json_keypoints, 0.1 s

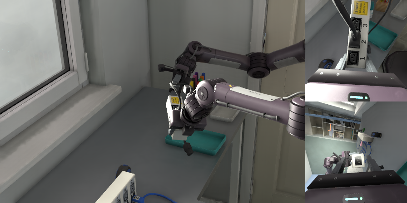R 624 65 1003, 6 99 -16, 26 -17 -95, 64. L 557 235 948, 38 -49 -78, -90 -39 -20, 50. Camera 287 1431 1690, 26 -85 -45, -96 -27 -4
{"right": {"points": [616.7, -53.2, 1022.0, 612.9, 72.1, 1043.5, 634.7, 58.1, 963.1]}, "left": {"points": [511.2, 293.5, 1041.4, 525.9, 221.0, 940.7, 588.7, 248.1, 954.5]}}

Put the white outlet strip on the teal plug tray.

{"right": {"points": [631.8, -81.7, 1041.3, 645.5, 43.0, 1062.7, 665.1, 26.0, 982.3]}, "left": {"points": [497.8, 258.0, 1041.7, 523.7, 187.5, 943.3, 574.7, 217.0, 953.8]}}
